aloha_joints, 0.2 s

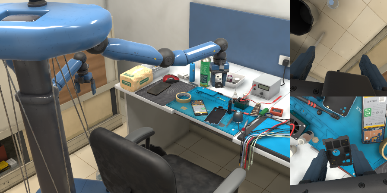R joints 57 61 37 0 -98 -75, 436 -765 877, 0 0 -100, -31 95 0, 49. L joints -27 12 103 1 -113 -160, 458 19 770, 2 -3 -100, 13 99 -3, 94. Torso joints 575. Base. Camera -1325 -737 1774, 85 19 -49, 19 -98 -4
[-0.470, 0.217, 1.791, 0.018, -1.972, -2.792, 1.00, 0.996, 1.061, 0.647, -0.003, -1.706, -1.307, 0.52, 0.575, 0.000, 0.000, 0.000]

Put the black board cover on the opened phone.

[-0.470, 0.218, 1.791, 0.019, -1.973, -2.793, 1.00, 0.983, 0.963, 0.805, -0.004, -1.766, -1.015, 0.50, 0.575, 0.000, 0.000, 0.000]
